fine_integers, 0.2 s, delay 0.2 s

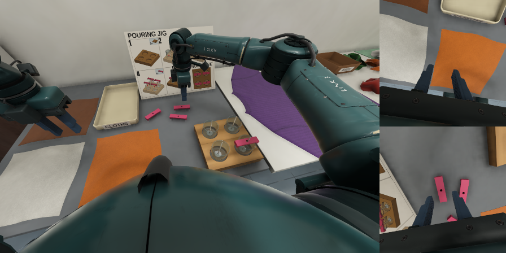R 564 -81 89, 0 0 -100, -100 5 0, 39. L 381 280 162, 0 0 -100, 0 -100 0, 39. Base. Head -12 52. Camera 103 -15 445, 61 -12 -78, -20 -98 0
56371,-8057,8895,-21632,22758,-26,3891,38114,27998,16230,-31371,-3,-32,3897,0,0,0,-2011,9000

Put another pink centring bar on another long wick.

57270,-7097,5033,-21307,22974,-61,3891,38107,27987,16227,-31379,-1,-27,3897,1,-4,0,-1986,8994
